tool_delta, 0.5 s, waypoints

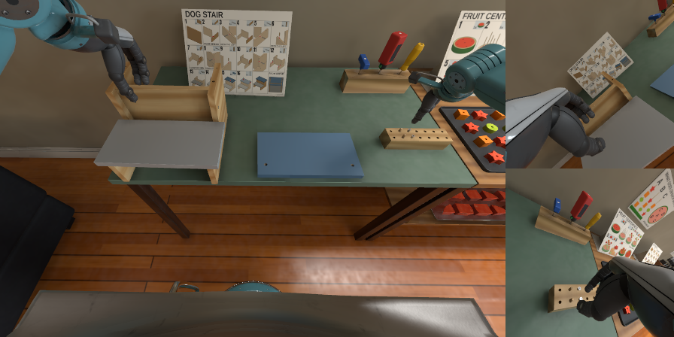R 494 421 470, -1 100 -1, 66 1 75, 9, tips 15 29 124, 16 63 125, 6 43 74. L -233 251 368, 0 100 1, -2 1 -100, 40, tips 14 -19 124, 21 -74 126, 4 -74 125. Base. Camera 1372, 0 83 56, 100 0 0

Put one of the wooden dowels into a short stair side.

R489525553498500508502t500500501i499502500m499500501 L500500500500500500499t500500500i501500500m500500500 B500500500
